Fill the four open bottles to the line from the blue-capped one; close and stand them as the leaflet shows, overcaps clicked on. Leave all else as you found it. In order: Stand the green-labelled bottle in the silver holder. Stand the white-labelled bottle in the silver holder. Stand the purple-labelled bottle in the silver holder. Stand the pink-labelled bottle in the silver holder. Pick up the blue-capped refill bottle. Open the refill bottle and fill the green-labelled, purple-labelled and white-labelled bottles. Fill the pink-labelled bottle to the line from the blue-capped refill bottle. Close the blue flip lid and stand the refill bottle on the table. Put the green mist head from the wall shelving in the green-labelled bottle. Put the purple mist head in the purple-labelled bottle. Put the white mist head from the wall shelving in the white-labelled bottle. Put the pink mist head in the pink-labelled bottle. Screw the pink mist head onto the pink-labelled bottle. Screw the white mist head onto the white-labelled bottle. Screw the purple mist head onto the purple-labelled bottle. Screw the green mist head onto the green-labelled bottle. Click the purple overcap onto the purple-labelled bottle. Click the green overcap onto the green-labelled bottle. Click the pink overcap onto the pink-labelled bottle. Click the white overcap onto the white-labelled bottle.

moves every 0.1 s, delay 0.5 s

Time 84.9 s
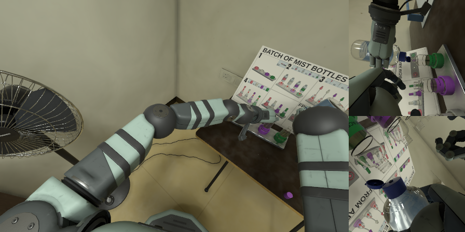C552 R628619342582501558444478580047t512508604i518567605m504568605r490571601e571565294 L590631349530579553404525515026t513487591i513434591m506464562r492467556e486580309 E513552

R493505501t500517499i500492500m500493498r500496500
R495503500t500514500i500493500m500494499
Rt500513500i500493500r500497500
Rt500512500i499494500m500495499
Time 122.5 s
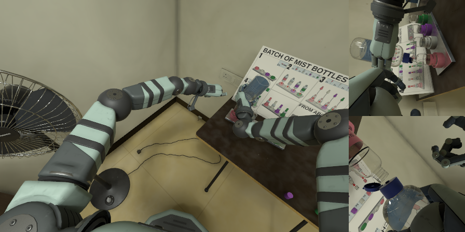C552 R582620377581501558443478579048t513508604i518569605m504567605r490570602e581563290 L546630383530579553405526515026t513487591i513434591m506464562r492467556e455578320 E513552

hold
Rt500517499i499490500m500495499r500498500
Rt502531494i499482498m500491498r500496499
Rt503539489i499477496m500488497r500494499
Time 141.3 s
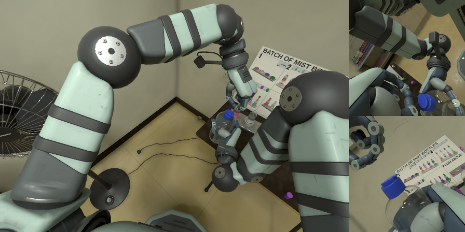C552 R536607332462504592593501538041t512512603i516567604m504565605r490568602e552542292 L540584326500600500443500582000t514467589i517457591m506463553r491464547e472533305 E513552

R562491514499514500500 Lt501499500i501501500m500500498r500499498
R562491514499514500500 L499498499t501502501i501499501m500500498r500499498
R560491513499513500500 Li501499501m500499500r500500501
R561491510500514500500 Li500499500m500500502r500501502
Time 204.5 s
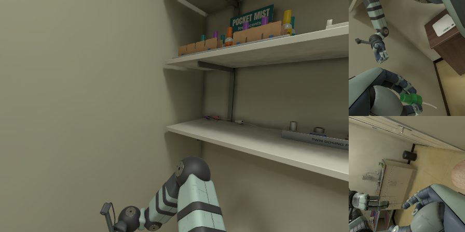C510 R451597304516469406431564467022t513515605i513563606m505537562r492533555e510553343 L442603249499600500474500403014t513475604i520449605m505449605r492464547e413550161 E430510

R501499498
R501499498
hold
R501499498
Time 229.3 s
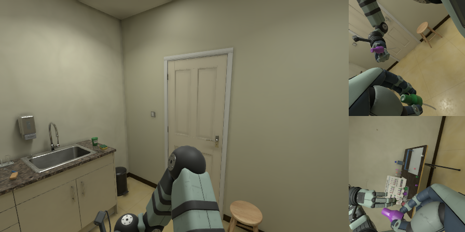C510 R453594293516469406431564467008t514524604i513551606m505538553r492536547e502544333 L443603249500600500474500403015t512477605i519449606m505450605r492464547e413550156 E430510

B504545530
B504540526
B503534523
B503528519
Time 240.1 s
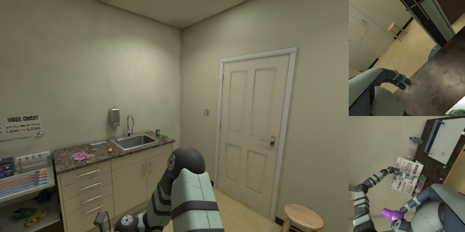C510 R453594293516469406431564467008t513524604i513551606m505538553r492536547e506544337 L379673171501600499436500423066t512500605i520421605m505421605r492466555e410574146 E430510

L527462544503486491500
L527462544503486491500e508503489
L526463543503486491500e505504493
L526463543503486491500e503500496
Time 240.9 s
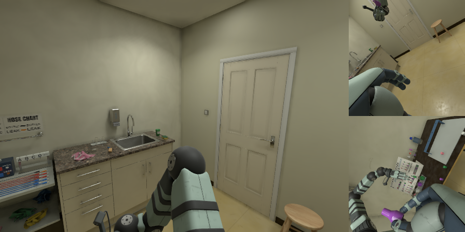C510 R452594293516469406431564467008t513524604i513551606m505538553r492536547e505544337 L402640210525596512474518405066t512500605i520421605m505421605r492466555e421565133 E430510

L527462544503486491500
L527463543503486491500
L527463542503486491500
L528462543503485491500
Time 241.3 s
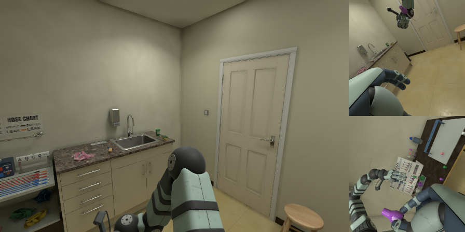C510 R452594293516469406431564467008t513524604i513551606m505538553r492536547e505544337 L415622232535591522500523403066t512500605i520421605m505421605r492466555e421562135 E430510

L528462544503485491500
L527463542503486491500
L527462542503486491500
L525466537503488492500
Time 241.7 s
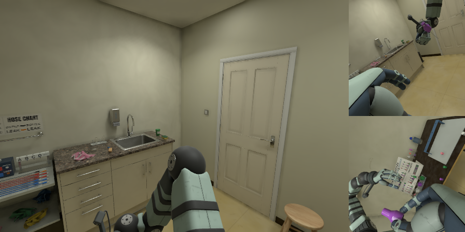C510 R452594293516469406431564467008t513524604i513551606m505538553r492536547e506544337 L425607249540586531520524405066t512500605i520421605m505421605r492466555e419555142 E430510

L520473529502490494500e513480530
L513483518502493496500e508489519
L505492506
hold
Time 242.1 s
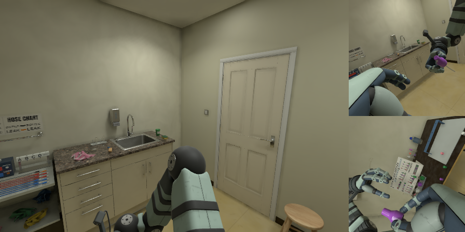C510 R452594293516469406431564467008t513524604i513551606m505538553r492536547e505544337 L438589270544578544545523414066t512500605i520421605m505421605r492466555e423538161 E430510

hold
hold
hold
L502500499
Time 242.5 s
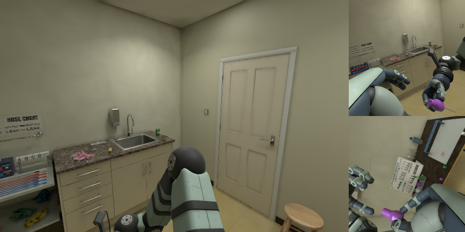C510 R452594293516469406431564467008t513524604i513551606m505538553r492536547e505544336 L445580281543574551557521421066t512500605i520421605m505421605r492466555e427532169 E430510

L502500498
hold
hold
hold
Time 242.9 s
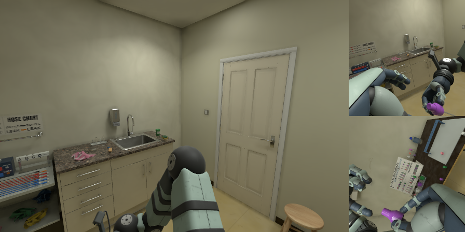C510 R452594293516469406431564467008t513524604i513551606m505538553r492536547e505544337 L445579282544574552558521421066t512500605i520421605m505421605r492466555e428532170 E430510

L501500498
Lt500498500i500502500m500502500
L504504501499501500500t500495500i500505500m500505500
L507509504498502499500i500505500
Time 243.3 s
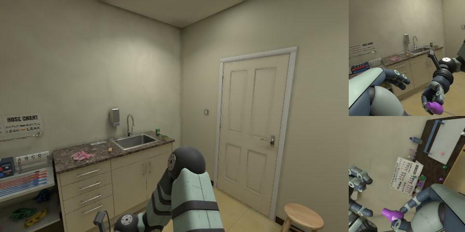C510 R452594293516469406431564467008t513524604i513551606m505538553r492536547e505544336 L446580282544574552558521421066t512500605i520421605m505421605r492466555e427532169 E430510

L508511506t500495500i500505500m500505500
L508510506499501499500t500495500i500505500m500505500
L508510505498502499500t500495500i500505500m500505500
L507509504t500496500i500505500m500505500
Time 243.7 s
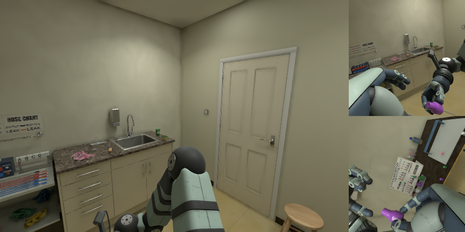C510 R452594293516469406431564467008t513524604i513551606m505538553r492536547e505544337 L446580282544574552558521421066t512500605i520422605m505422605r492466555e427532170 E430510

L506508504499502500500t500496500i500505500m500505500
L506507504499502499500t500496500i500505500m500505500
L506507503499501499500t500496500i500505500m500505500
L505507503t500496500i500505500m500505500
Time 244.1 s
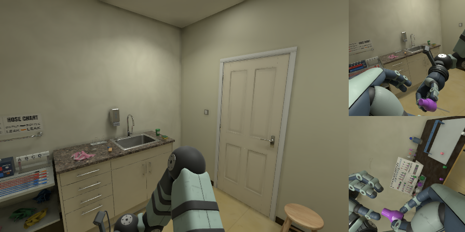C510 R452594293516469406431564467008t513524604i513551606m505538553r492536547e505544336 L449584284546574549556518419053t513494605i520428605m505428605r492466555e427532175 E430510

L505506502t500496500i500505500m500505500
L505505502t500496500i500505500m500505500
L504504501t500496500i500505500m500505500
L503503500t500496500i500505500m500505500
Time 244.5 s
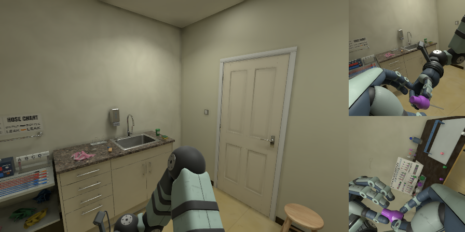C510 R452594293516469406431564467008t513524604i513551606m505538553r492536547e505544337 L451588287548575546554516417041t513488605i520435605m505435605r492466555e426533180 E430510

Lt500495500i500505500m500505500
Lt500495500i500505500m500505500
Lt500495500i500505500m500506500
Lt500495500i500501500m500500499
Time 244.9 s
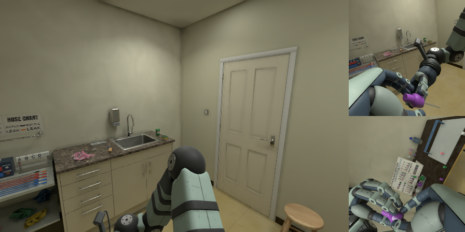C510 R452594293516469406431564467008t513524604i513551606m505538553r492536547e505544336 L453591289548575546554515417031t513484605i520440605m505440605r492466555e426533182 E430510

Lt500499500i499502500m500502499
Lt501493498i499505498m500505498r500500499
Lt501486496i498509497m500509497r500500497
Lt502482494i498511496m499510496
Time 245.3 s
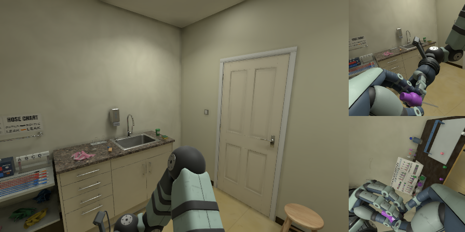C510 R452594293516469406431564467007t513524604i513551606m505538553r492536547e505544336 L453592289548575545554515417021t513479605i520446605m505446606r492466555e426533183 E430510

Lt501488497i499508498m499506498
Lr500500498
Lt502489497r500500498
Lr500500498
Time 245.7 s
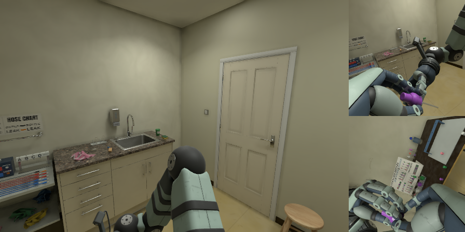C510 R452594293516469406431564467007t513524604i513551606m505538553r492536547e505544336 L453592289548575546554515417017t513477605i520447606m505447605r492466555e426533183 E430510

Rt501512497i502488496
Rt500504499i500496499 Lr500500498
Rt500499500i500501500
hold
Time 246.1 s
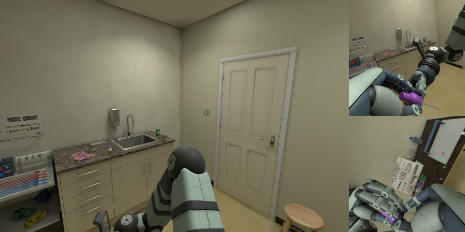C510 R452594293516469406431564467008t513524604i513551606m505538553r492536547e505544336 L453592289548575546554516417015t512476604i520448606m505448605r492466552e426533183 E430510

Rt500499500 Li498508497r500499498
Ri500500499
Rt500497500i500502500
Rt500494500i500508500m500499502r500499502
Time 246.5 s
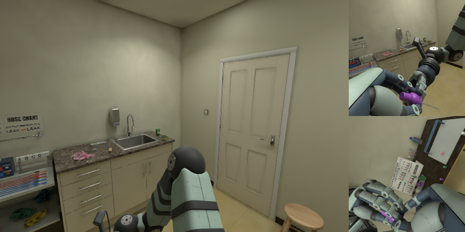C510 R452594293516469406431564467008t513524604i513552606m505538553r492536547e505544336 L453592289548575546554516417015t512476604i520448606m505448605r492466550e426533183 E430510

Rt500492500i500512499m500500504r500498505 Lr500499499
R501500499t500495500i500509499m500500505r500498506
Rt500498500i500503500m500500505r500498505
Rm500500505r500500504
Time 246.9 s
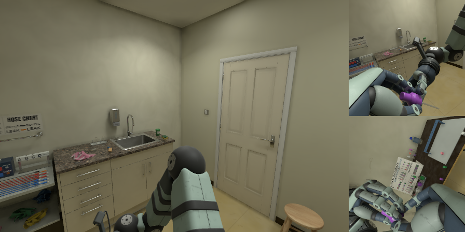C510 R452594293516469406431564467011t513522605i513553606m505538552r492536547e505544336 L453592289548575546554515417015t512476604i520448606m505449605r492465548e426533183 E430510

Rm500499504r500500503
Rm500499503
R501499499
hold
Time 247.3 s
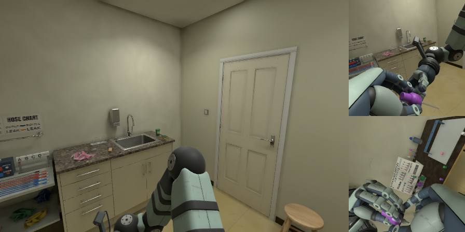C510 R452594293516469406431564467023t513515605i513564605m505538556r492534551e505544336 L453592289548575545554515417015t512476604i520448605m505450605r492465547e426533183 E430510

hold
R500500499
R500500501 L500498497
R499503510 L493489490
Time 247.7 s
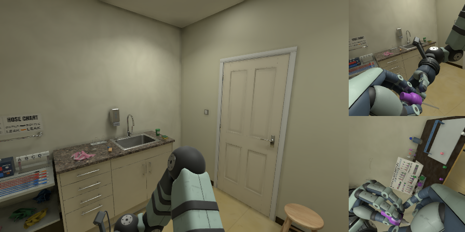C510 R452594293516469406431564467022t512515605i513563606m505537561r492534555e505544336 L453592289548575545554515417015t512476604i520448605m505450605r492464547e426533183 E430510

R498506518 L485481480500500501500
R497507520 L478491465498501503500
R497506517e508520513 L475508452496503505500
R498503509e508514508 L476521447496504506500m501503498r500499500
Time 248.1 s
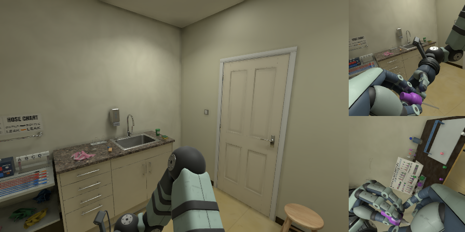C510 R452594293516469406431564467022t512515605i513563606m505536562r492534555e505545337 L453592289548575546554515417015t512476604i520448605m505450605r492464547e426533183 E430510

R500501502 L477528446496504506500t502486496i499509497m500504498
L478530447495504506500t502485495m500505498
L479531448495504507500t502487496m500504498
L479530449495504507500t502485495i498510497m500505498e502531455
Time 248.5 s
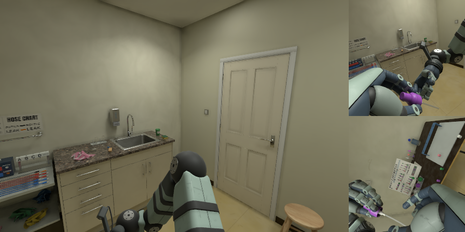C510 R451596300516469406431564467022t512515605i513563606m505536562r492534555e507550340 L447587281547576545553516417015t512476604i520448605m504450605r492464547e425533172 E430510

L479531448495503507500t502483494i498511496m500506497e506535455
L478531448495503507500e512536456
L478530447495504507500t503484495m500506498
L479530448495504506500
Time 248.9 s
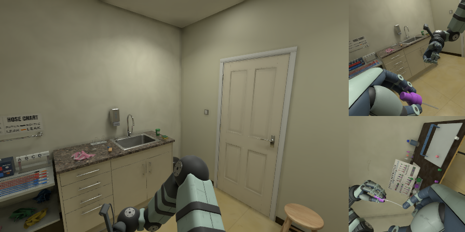C510 R450597304516469406431564467022t512515605i513563606m505536562r492534555e509553343 L437598258542583537547515413014t512476604i520448605m505450605r492463546e423542151 E430510

L479530448495504506500
L478530448494504507500
L478531448494504507500
L479531449495504507500
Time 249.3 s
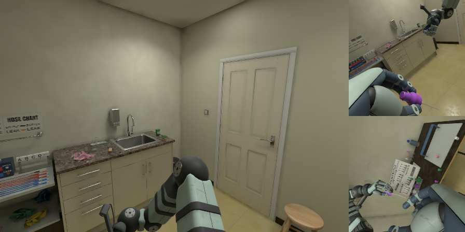C510 R450598304516469406431564467022t512515605i513563606m505536562r492534555e509553343 L427612236535589530541514410014t512475604i520448605m505449605r492463546e426557131 E430510

L478531448495504507500
L478530448495503507500
L478529448494503507500
L478530448494504507500
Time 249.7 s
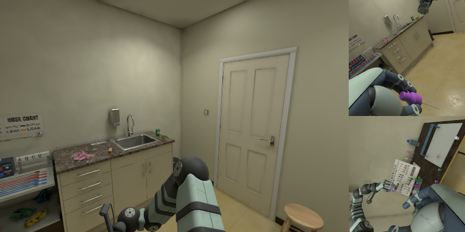C510 R450597304516469406431564467022t512515605i513563606m505536562r492534555e509553343 L417626214528594522535512407014t512475604i521448605m505450605r492463546e436575116 E430510

L477530447494504507500
L477530448494503507500
L478530448495503507500
L479529450495504507500
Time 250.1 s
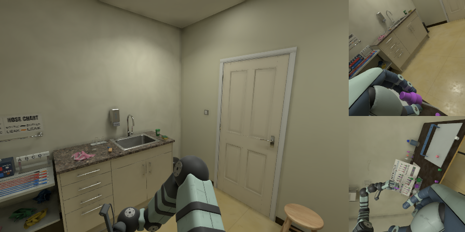C510 R450597304516469406431564467022t512515605i513563606m505536562r492534555e509553343 L407639192519597515529509405014t512475604i521448605m505450605r492463546e446593110 E430510

L480527452495503507500
L484521462495503506500
L489514473496502504500
L495506487t504486496i498509497m500504498
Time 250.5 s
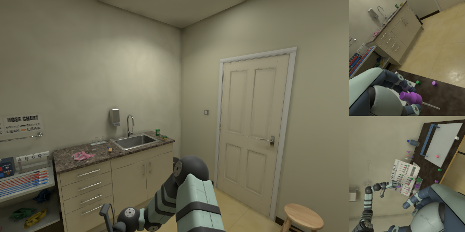C510 R450597304516469406431564467022t512515605i513563606m505536562r492534555e509553343 L397653170510599508523505403014t512475604i521448605m505450605r492463546e450598109 E430510

L499501496t504489497i498508497m500503499
hold
Lt502489497
hold
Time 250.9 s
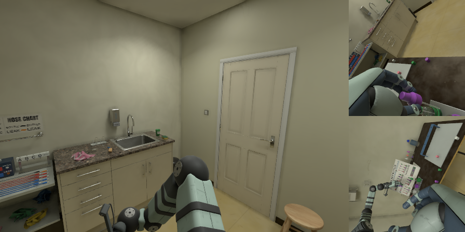C510 R450597304516469406431564467022t512515605i513563606m505536562r492534555e509553343 L388665150502600501518501402014t512475604i521448605m505450605r492463546e448595109 E430510

hold
L501499501
R502499501 L501499502
hold
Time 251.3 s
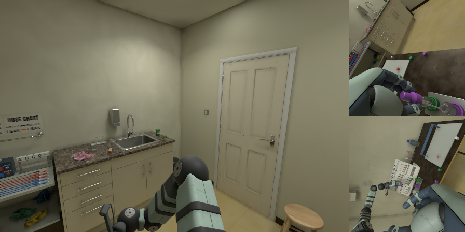C510 R450597304516469406431564467022t512515605i513563606m505536562r492534555e509553343 L386667146500600500517500402015t514476604i520448605m506450605r492463546e447594110 E430510

L501499501
hold
hold
L499509503499500500500t500488497
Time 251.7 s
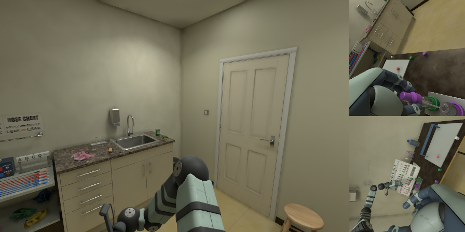C510 R450597304516469406431564467022t512515605i513563606m505536562r492534555e509553343 L386667147500600500517500402015t514476604i520448605m506450605r492463546e447594110 E430510

L497517505
R501500501 L498518503t501487496
L500515501t502486495i499509497m499504498
L501512499t502488497i499508498m499503499
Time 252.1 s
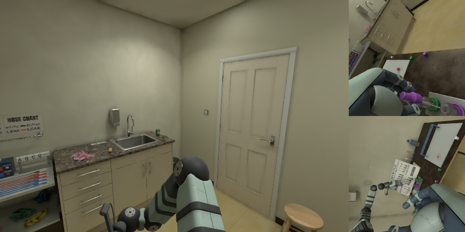C510 R451597304516469406431564467022t512515605i513563606m505536562r492534555e509553343 L386667147500600500517500402015t514476604i520448605m506450605r492463546e447594110 E430510

L502512498499500501500t502489497
L502516498
L502521498i498509497
L502523498
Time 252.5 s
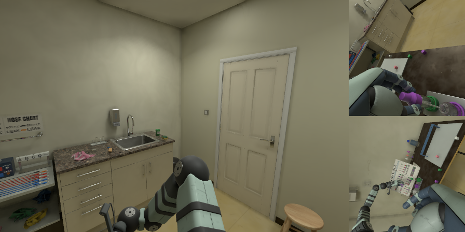C510 R450597304516469406431564467022t512515605i513563606m505536562r492534555e509553343 L385673149501600499517499402015t512476604i520448605m506449605r492463546e443591111 E430510

L502522498
L501517499
L501514500
L501512500
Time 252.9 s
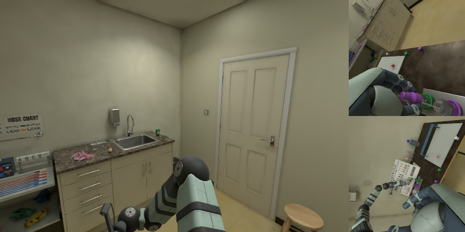C510 R451597304516469406431564467022t512515605i513563606m505536562r492534555e509553343 L385679148500600498517498402014t513475604i521448606m505449605r492463546e440589113 E430510

L501510500
L501506500
L501501500
Lt502488497
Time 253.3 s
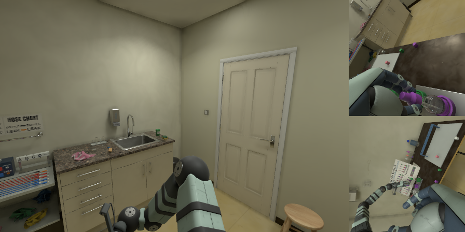C510 R451597304516469406431564467022t512515605i513563606m505536562r492534555e510553343 L386688147501600498517498402014t513476604i520448606m505449605r492463546e434588116 E430510

Lt502486495i498510496m500504498
L501500499500501500500t502483494i498511496m500505497
L501500499500508500500m500505498
L501500500500516500500t502486496i499509497m500503499
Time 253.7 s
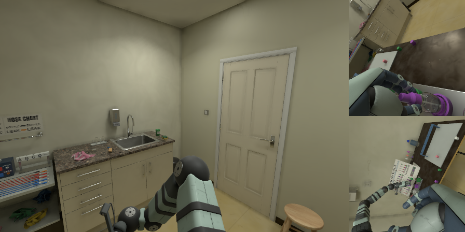C510 R451597304516469406431564467022t512515605i513563606m505536562r492534555e509553343 L386693147500600498517498402014t513476604i520448605m505450605r492463546e431589118 E430510

L500500500500526500500t502488497m500502500
L500500500500533500500t503486496i498510497m500503499
L500500500500537500500t503485495i498511496m500505498
L501500500500538500500t503484495
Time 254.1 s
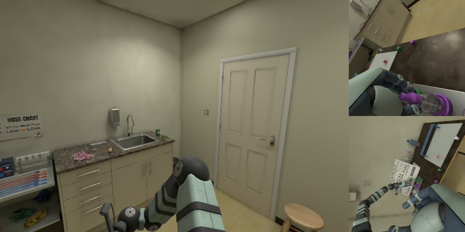C510 R450597304516469406431564467022t512515605i513563606m505536562r492534555e509553343 L386693147500600498517498401014t512475604i520448605m505450605r492463546e431589118 E430510

L501500500499538500500t502484495
L500500500499535501500t501484495i497511496
L500500499500522501500
L501500499500508500500
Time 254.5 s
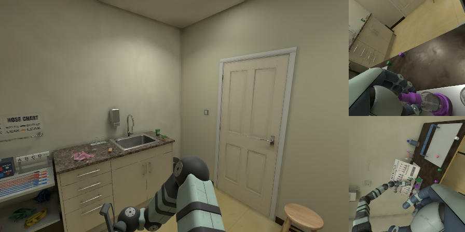C510 R450597304516469406431564467022t512515605i513563606m505536562r492534555e509553343 L385693147499600499482499402014t512475604i521448605m505450605r492463546e422589126 E430510

hold
hold
hold
Lt500488496i499509497m500503498
